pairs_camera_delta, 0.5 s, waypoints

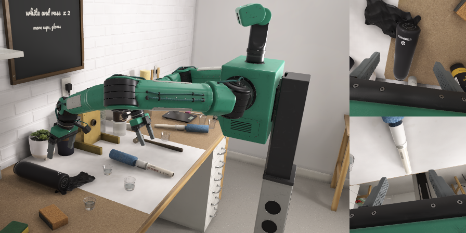R -132 114 1582, 34 93 13, 43 -28 86, 80. L -468 138 1339, -31 86 41, -41 27 -87, 106. Base. Camera 796, 7 -94 -33

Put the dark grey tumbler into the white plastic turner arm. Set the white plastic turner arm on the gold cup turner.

R: position x=+17 y=+51 z=+3 rotation rx=+0.2 ry=-1.1 rz=-0.4 | L: position x=-1 y=+0 z=+0 | base forward=+0 left=+0 turn_left=+0.0
